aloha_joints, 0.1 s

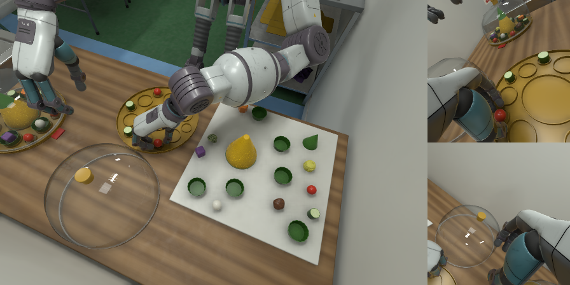R joints 89 28 -55 95 -140 88 -134, 839 -54 237, 0 0 -100, 100 9 0, 48, tips 21 24 153, 34 92 155, 9 92 154. L joints 67 31 -42 89 63 -69 -22, 782 92 30, -1 0 -100, -54 84 0, 30, tips 21 -34 153, 33 -85 154, 9 -83 154. Torso joints 464. Base. Camera 1049 360 624, -47 -15 -87, -35 94 3
[1.172, 0.533, -0.739, 1.550, 1.094, -1.209, -0.391, 0.26, 0.021, -0.034, 0.153, 0.033, -0.085, 0.154, 0.009, -0.083, 0.154, 1.559, 0.487, -0.961, 1.666, -2.443, 1.531, -2.341, 0.40, 0.021, 0.024, 0.153, 0.034, 0.092, 0.155, 0.009, 0.092, 0.154, 0.464, 0.000, 0.000, 0.000]

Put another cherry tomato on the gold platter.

[1.181, 0.540, -0.732, 1.567, 1.095, -1.226, -0.371, 0.41, 0.022, -0.023, 0.154, 0.033, -0.097, 0.155, 0.009, -0.090, 0.155, 1.560, 0.487, -0.961, 1.667, -2.443, 1.531, -2.340, 0.41, 0.022, 0.024, 0.153, 0.034, 0.092, 0.154, 0.009, 0.092, 0.155, 0.464, 0.000, 0.000, 0.000]
